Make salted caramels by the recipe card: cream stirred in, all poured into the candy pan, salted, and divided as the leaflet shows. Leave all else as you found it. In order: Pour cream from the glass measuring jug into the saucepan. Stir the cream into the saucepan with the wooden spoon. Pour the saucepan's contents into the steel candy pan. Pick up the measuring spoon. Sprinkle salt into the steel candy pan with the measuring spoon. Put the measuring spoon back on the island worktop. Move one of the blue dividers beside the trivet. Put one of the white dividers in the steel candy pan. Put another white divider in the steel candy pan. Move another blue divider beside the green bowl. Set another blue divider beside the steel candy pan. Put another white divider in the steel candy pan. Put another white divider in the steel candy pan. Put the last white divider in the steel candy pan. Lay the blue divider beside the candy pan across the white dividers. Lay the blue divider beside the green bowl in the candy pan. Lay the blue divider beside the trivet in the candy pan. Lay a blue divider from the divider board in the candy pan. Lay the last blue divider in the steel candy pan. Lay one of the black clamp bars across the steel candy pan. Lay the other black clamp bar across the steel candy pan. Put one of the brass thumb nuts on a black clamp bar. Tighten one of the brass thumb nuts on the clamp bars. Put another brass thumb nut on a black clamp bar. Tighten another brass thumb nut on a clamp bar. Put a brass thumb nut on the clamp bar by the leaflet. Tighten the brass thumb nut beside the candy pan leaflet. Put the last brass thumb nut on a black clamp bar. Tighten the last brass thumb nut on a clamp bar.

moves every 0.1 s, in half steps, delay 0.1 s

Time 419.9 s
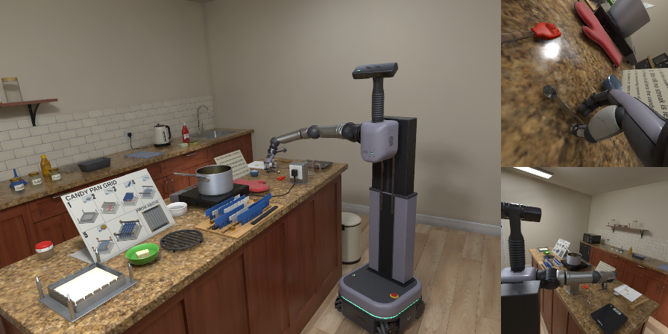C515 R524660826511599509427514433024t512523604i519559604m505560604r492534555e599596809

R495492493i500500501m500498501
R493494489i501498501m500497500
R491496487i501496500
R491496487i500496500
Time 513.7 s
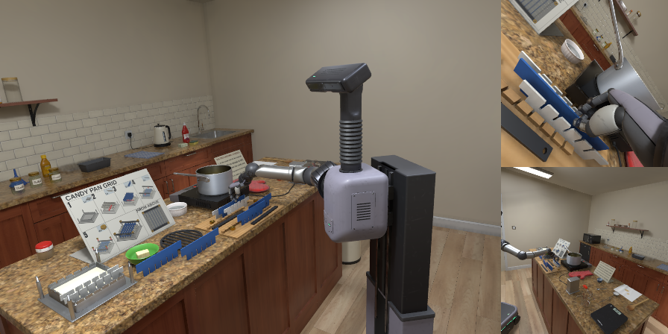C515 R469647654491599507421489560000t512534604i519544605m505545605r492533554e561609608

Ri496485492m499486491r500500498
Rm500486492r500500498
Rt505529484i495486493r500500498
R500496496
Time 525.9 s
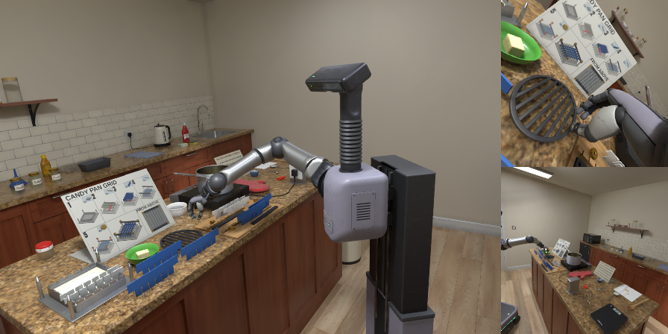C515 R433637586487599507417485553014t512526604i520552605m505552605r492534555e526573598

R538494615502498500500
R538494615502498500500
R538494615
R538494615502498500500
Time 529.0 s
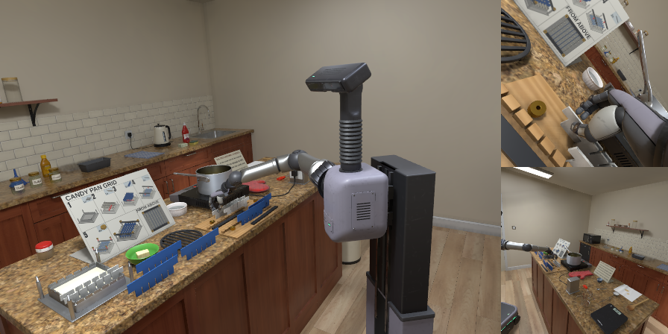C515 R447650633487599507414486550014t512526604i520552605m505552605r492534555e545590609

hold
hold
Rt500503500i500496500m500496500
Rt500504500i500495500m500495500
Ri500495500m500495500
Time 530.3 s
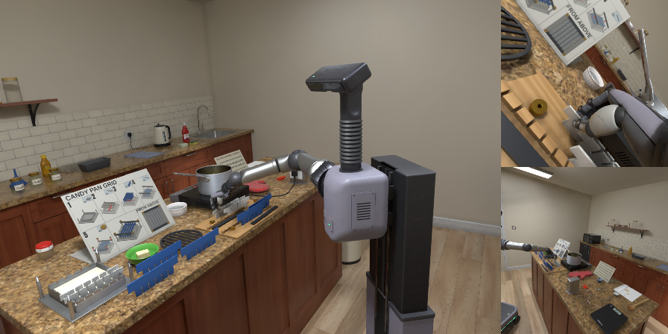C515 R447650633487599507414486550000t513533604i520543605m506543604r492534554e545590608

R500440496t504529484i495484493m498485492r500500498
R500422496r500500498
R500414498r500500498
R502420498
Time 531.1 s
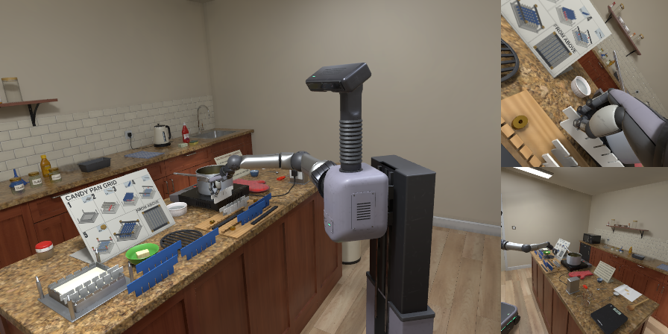C515 R447630633487599507414486549000t512533603i521542605m505543605r492534549e548592609

hold
hold
hold
R500486496502522500500t505529484i494485492r500501499
R500476496502544500500
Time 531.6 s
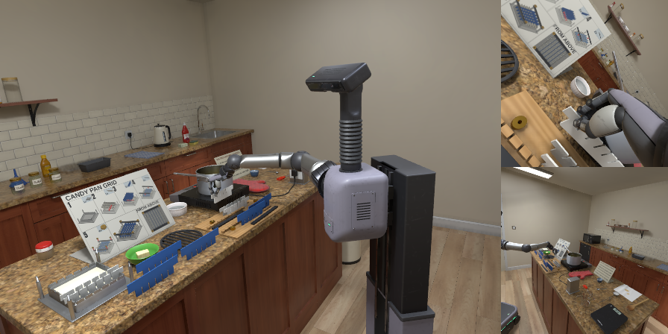C515 R447630633487599507414486550000t512533603i521542605m505543605r492535548e548592609

R498466496502560500500
R498466496500564500500
R498464496500566500500
R500466498500562500500
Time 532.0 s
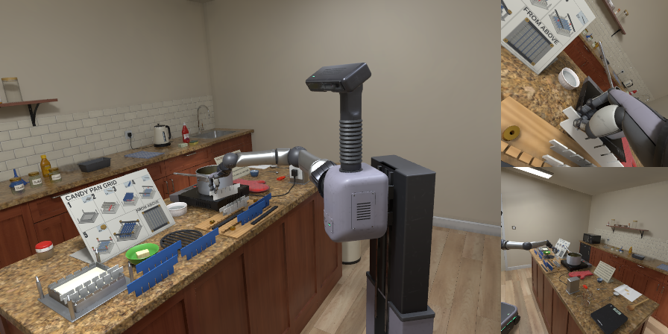C515 R447626633490599511434485574000t512533603i521542605m505543605r492536547e543585608

R500476496502542500500
hold
R502496498500506500500
hold
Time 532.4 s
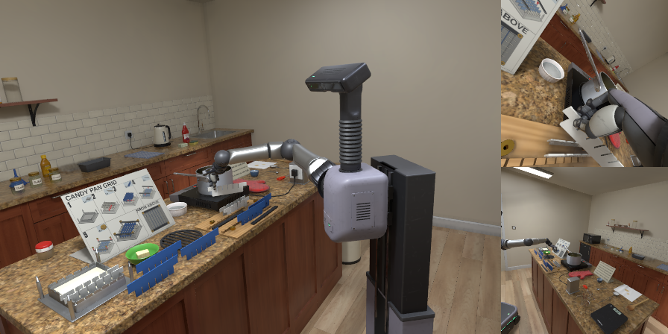C515 R447621632493599514457485589000t512533603i521542605m505543605r492536547e537577605

hold
hold
hold
B502500503
B507502511
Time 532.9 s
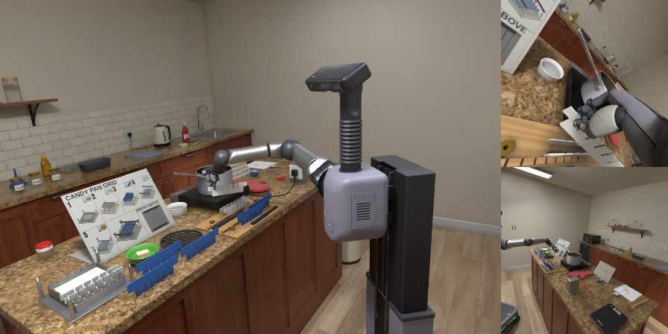C515 R447621633493599513458485590000t512533603i521542605m505543605r492536547e537577604

Rt506529484m498484489 B513503523
B521505536
B527507548
B533509557
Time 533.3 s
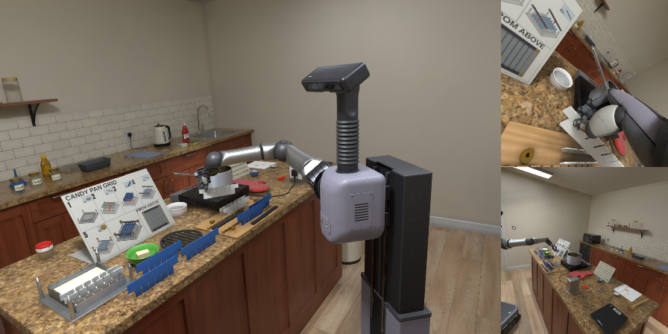C515 R435621622492599512452485587000t512533603i521542605m506543605r492536547e525577600

B537511565
B541512571
B542512575
B543512576
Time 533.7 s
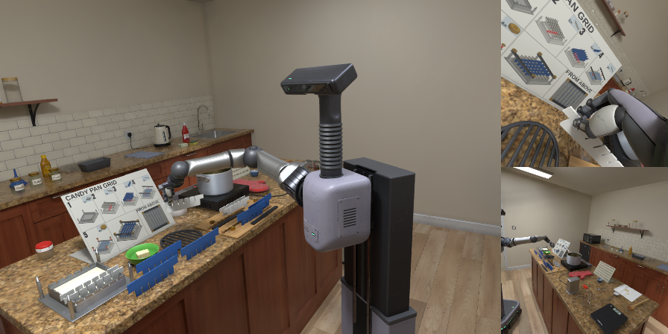C515 R399621585490599511437485576000t513533603i521542605m506543605r492536547e493577580

B543513576
B542513573
B539511569
B535510562
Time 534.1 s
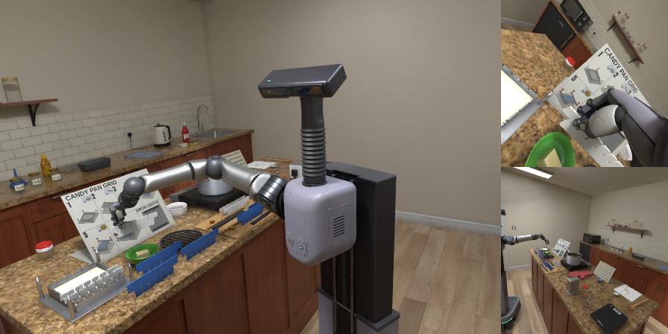C515 R367622533488599509421485560000t513533603i521542605m506543605r492536547e459577550

B530508553
R506496503 B525507543
B518505532
B511503520
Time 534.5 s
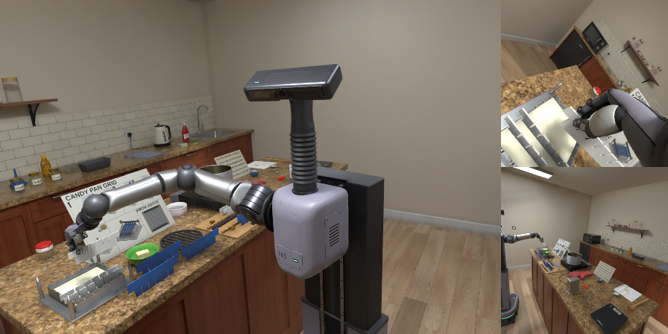C515 R352622492487599507412485546000t513533603i521542605m506543605r492536547e440577524

hold
hold
hold
hold
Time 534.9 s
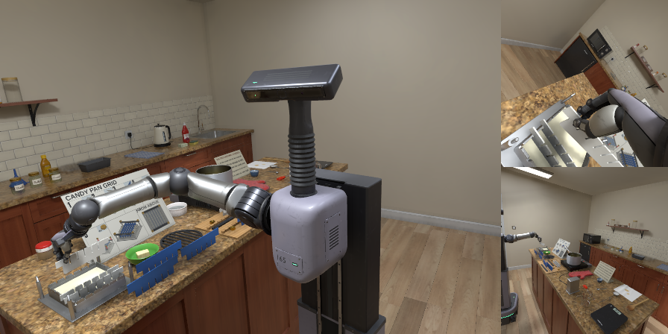C515 R350621483487599506411485543000t513533603i521542605m506543605r492536547e437577518

hold
R478504518508520501500
R458512536516538502500
R456536538516540504500
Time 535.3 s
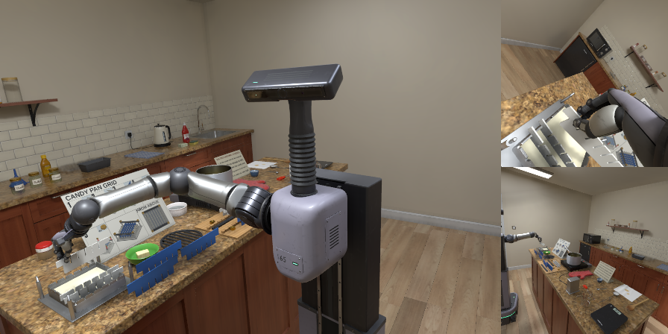C515 R349622484487599507412485545000t513533603i521542605m506543605r492536547e436576517

R467560523512530503500
R485570512508516503500
R495562506
R502542502
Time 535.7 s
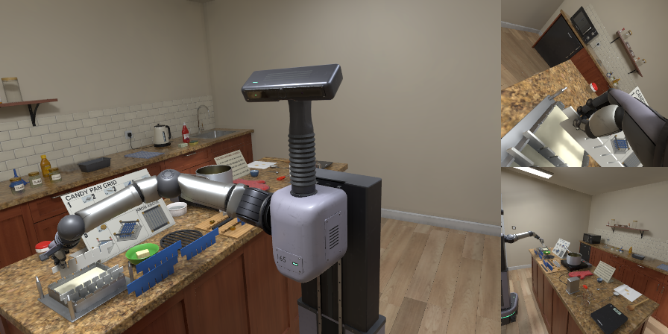C515 R342631490488598518423480561000t513533603i521542605m506543605r492536547e431575504

R502524500
R502510500
hold
hold
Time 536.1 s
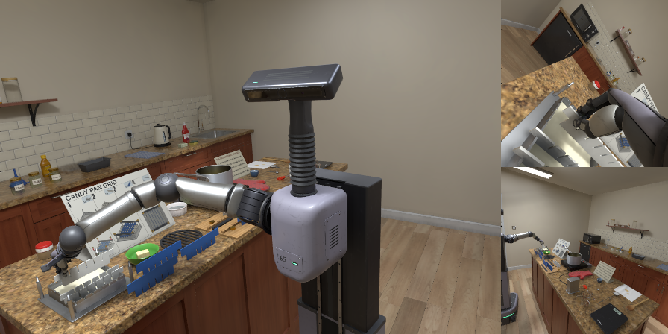C515 R342637490488597519424479561000t513533603i521542605m506543605r492536547e430577502

Rt507529484m497483488
hold
hold
R502498498
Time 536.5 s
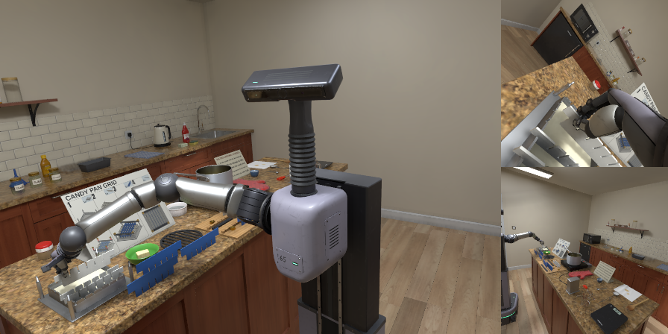C515 R342637490488597519424479561000t513533604i521542605m506543605r492536547e430577502

R500500496
R497500494
R497502492500500498500
R497502492
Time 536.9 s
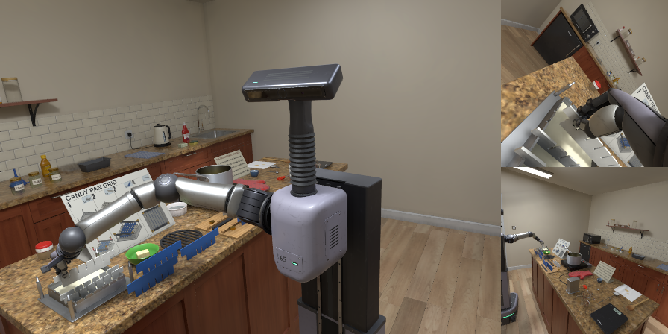C515 R341638490488597519424479561000t513533604i521542605m506543605r492536547e430577501

R497504494
R496504496
R500506498
R502508498
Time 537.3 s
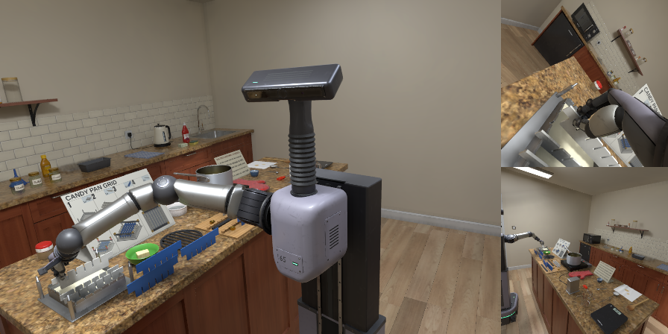C515 R340639489489598519423479561000t513533604i521542605m506543605r492536547e429578499

R502510500
R502510500
R504510500
R504510498
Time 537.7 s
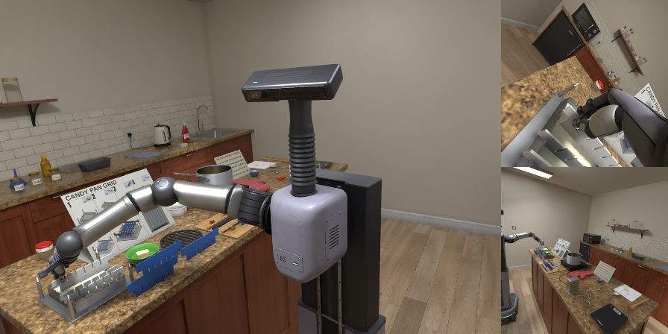C515 R340641489489598519423479561000t513533604i521542605m506543605r492536547e429579498

R504510498
R502510500
R502510500
R502510500
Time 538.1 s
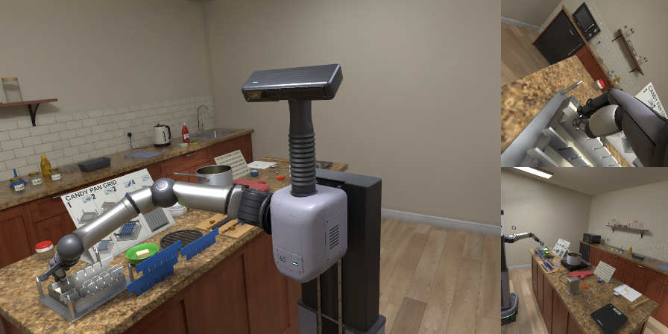C515 R340643489489598519423479561000t513533604i521542605m506543605r492536547e429580498

R504510498
R504510498
R504510498
R502508500
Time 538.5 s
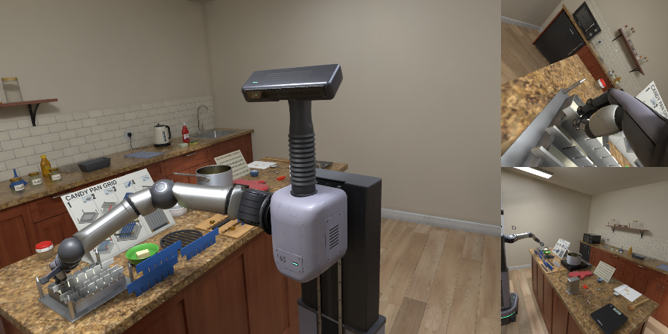C515 R340646489489598519423479561000t513533604i521542605m506543605r492536547e428581497

R502504500
hold
hold
hold
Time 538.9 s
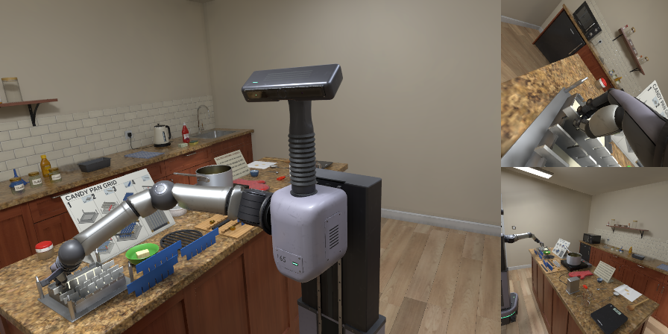C515 R340647489489598519423479561000t513533604i521542605m506543605r492536547e428581497

hold
hold
R502496500500498500500
R502498500500496500500t505529485i495484492m498484489
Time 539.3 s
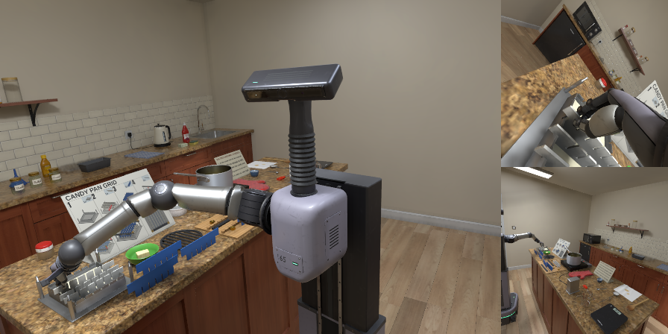C515 R340647489489598519423479561000t513533604i521542605m506543605r492536547e428581497

R502498500500494500500
hold
R504498500500496500500
R504500500500496500500
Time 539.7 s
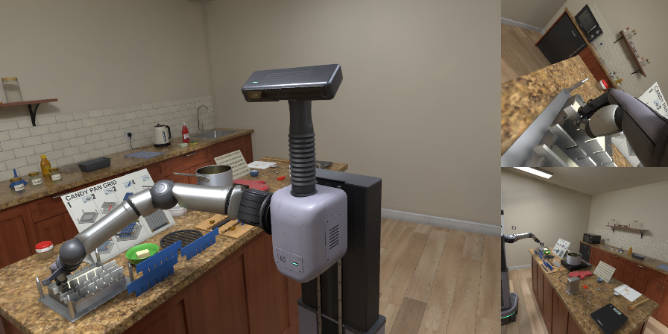C515 R340647489488598518422480559000t513533604i519543606m505542605r492536547e428581497

R502502500
R502506500e500510504
R502508498
R504510500
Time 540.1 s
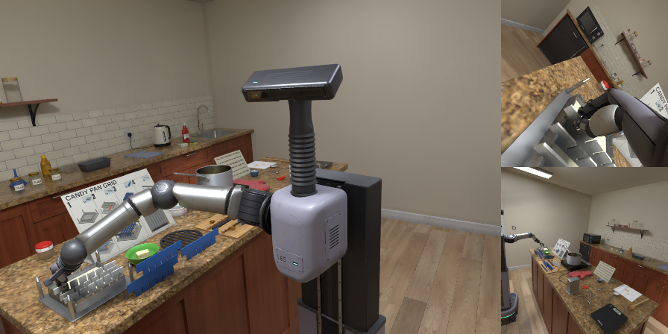C515 R340648489488598518421480557000t513533604i519543606m505542605r492536547e428581498

R502508498
R502508500
R502506500
hold
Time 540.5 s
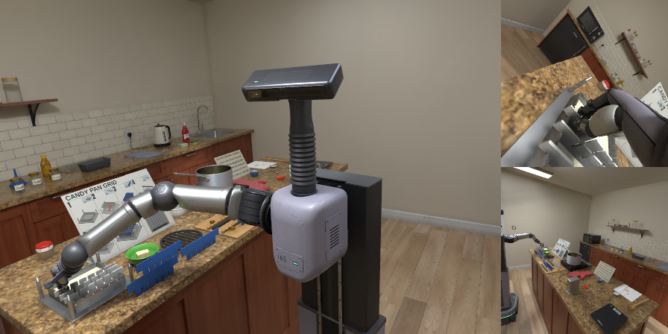C515 R340650489488598518421480557000t513533604i519543606m505542605r492536547e428583498

hold
Rt504529484
hold
hold
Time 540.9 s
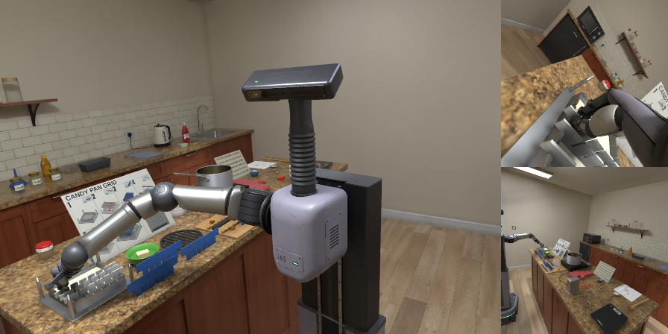C515 R340650489488598518421480557000t513533604i519543605m505542605r492536547e428583498

hold
hold
hold
R502490500
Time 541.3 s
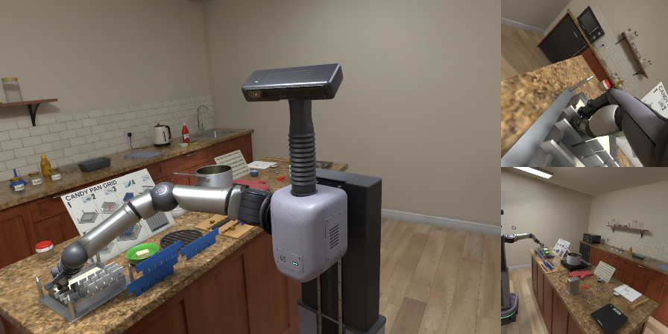C515 R340650489488598518421480557000t512533604i519543605m505542605r492536547e428583498

R502484500
R502482500
R502484500
hold
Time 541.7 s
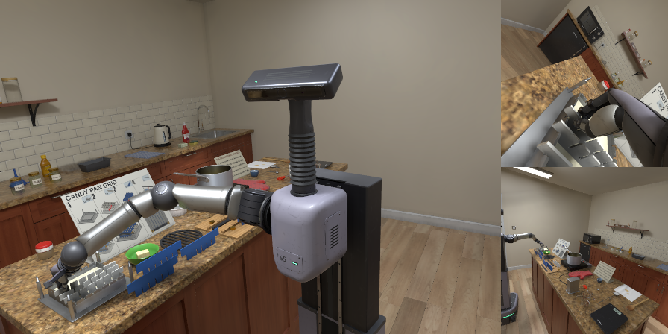C515 R340649489488598518421480557000t512533604i519543606m505542605r492536547e428582498

hold
hold
hold
hold
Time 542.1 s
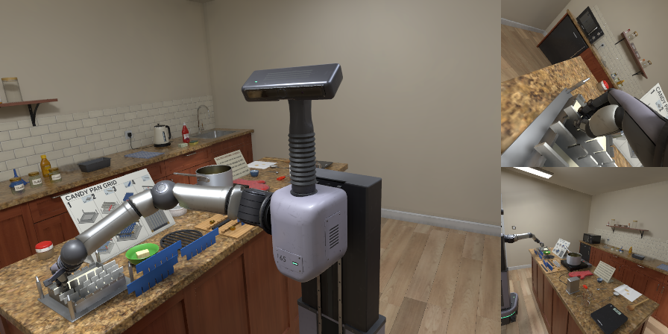C515 R340648489488598518421480557000t512533604i519543606m505542605r492536547e428582499

hold
hold
hold
hold
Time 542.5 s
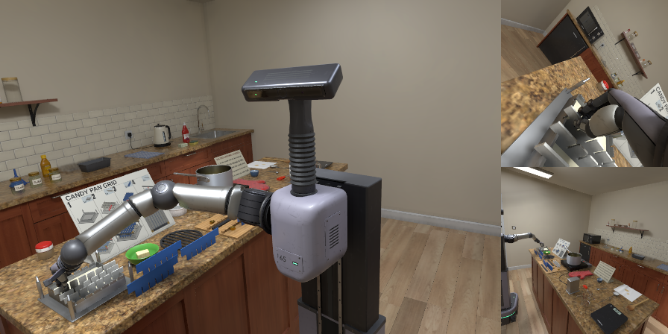C515 R340648489488598518421480557000t512533604i519543606m505542605r492536547e428582499

R502496500498498500500
R502496500498496500500
R504496500498494498500t504529484m499485490
R504496500498494498500
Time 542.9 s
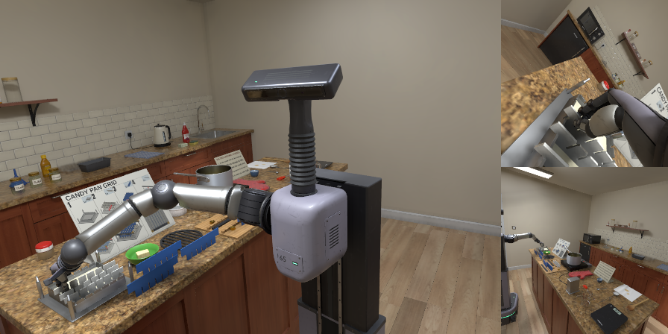C515 R340648489488598517420480557000t512533604i519543606m505542605r492536547e429582499

R504498498498494500500
R502498498498496500500
R502496498498496500500
R502496500498494500500
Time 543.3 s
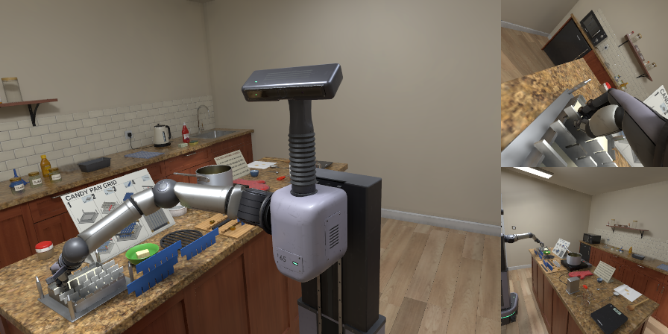C515 R340648489488598515418481554000t512533604i519543606m505542605r492536547e429581501

R502496500498494500500
R502496500498494500500
R502496500498494500500
R502498498498494500500
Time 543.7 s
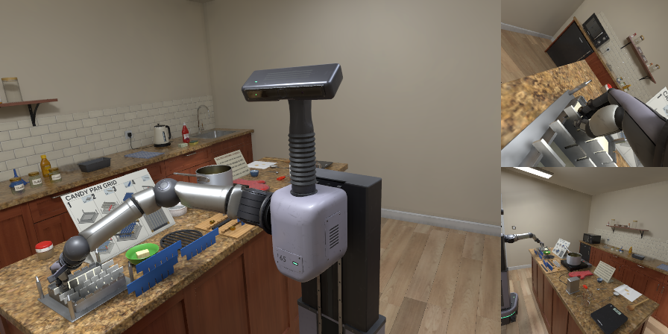C515 R340647489488598513416482552000t512533604i519543606m505542605r492536547e429581502

R504502500
R504504500
R504508500
R502508498
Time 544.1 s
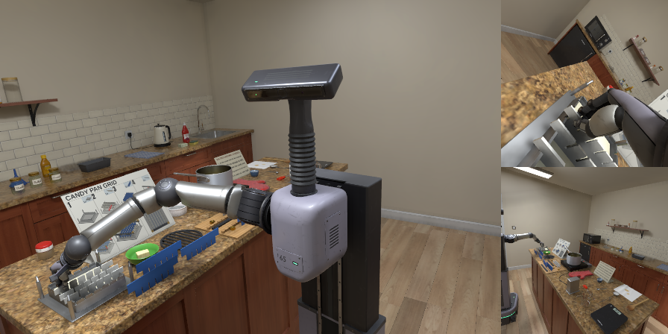C515 R340648489488598512415483549000t512533604i519543606m505542605r492536547e430581504

R502510498t503529484
R502508498
hold
hold
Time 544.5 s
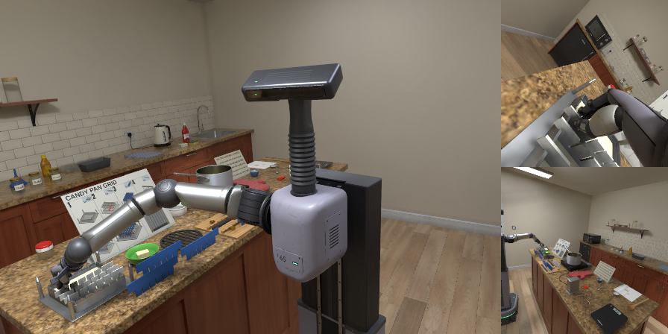C515 R340650489488598512415483550000t512533604i519543606m505542605r492536547e429582503

R502498500
hold
hold
hold
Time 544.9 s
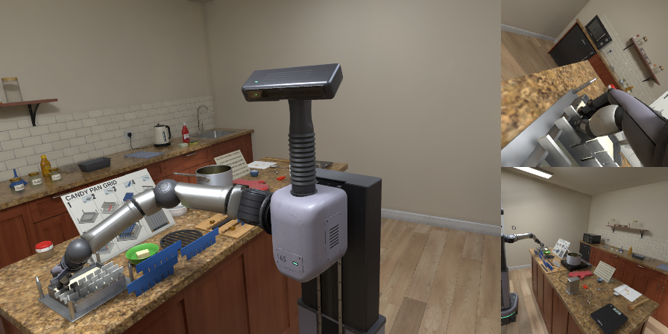C515 R340650489488598512415483550000t512533604i519543606m505542605r492536547e429582503

hold
Rm499486491
hold
hold
